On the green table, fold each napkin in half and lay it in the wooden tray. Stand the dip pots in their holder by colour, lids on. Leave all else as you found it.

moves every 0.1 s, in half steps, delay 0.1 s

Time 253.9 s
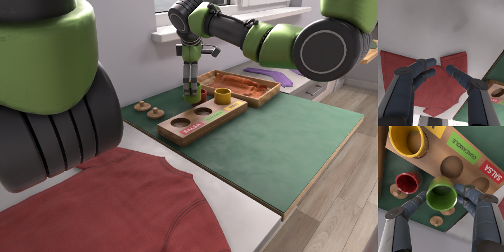C530 R502569431499600500486500401047t500468645i512532647m488532647e561524357 L420562371500600500555500583019t500519645i512483646m488483647e468523295

R539504460
hold
R508502491500500500500
hold
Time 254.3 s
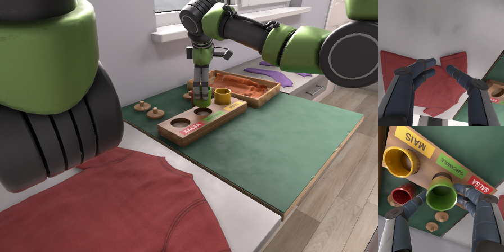C530 R508570425500600500485500401047t500468645i512532647m488532647e569524349 L420562371500600500555500583019t500519645i512483646m488483647e468523295

hold
hold
R501506498
R501516498
R501530498
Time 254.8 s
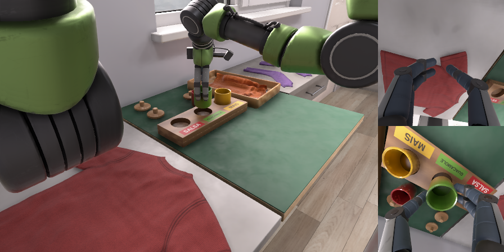C530 R508570425500600500486500401047t500468645i512532647m488532647e569524349 L420562371500600500555500583019t500519645i512483646m488483647e468523295

R502538497
R502540497
R502538497
R501530498
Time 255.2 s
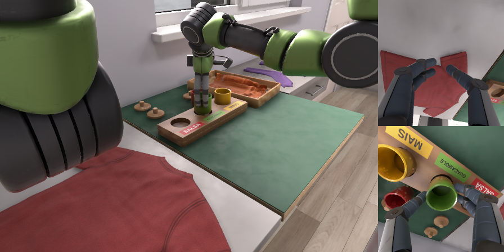C530 R508576425500600500486500401047t500468645i512532647m488532647e570524349 L420563372500600500555500583019t500519645i512483646m488483647e468523295

R501522498
hold
hold
hold
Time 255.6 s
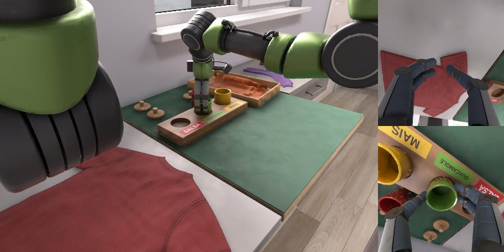C530 R508580425500600500486500401047t500468645i512532647m488532646e570524349 L420562371500600500555500583019t500519645i512483646m488483647e468522295

R503502499500502500500t500509498i500491498m500493498
R503502499500504500500t500503500i500497500m500498500
R503502499500506500500t500499500i500501500m500501500
Rt500498500i500502500m500502500
R501492498t500497500i500504500m500503500
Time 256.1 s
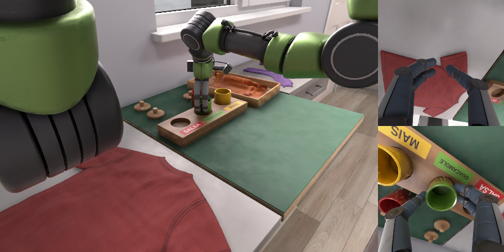C530 R508580425500600500484500401050t500466645i512533646m488533646e570524349 L420563371500600500555500583019t500519645i512483646m488483647e468523295

R501480498t500496500i500505500m500504500
R501458503t500492500i500508500m500508500
R500440509500502500500
R498434531500506500500
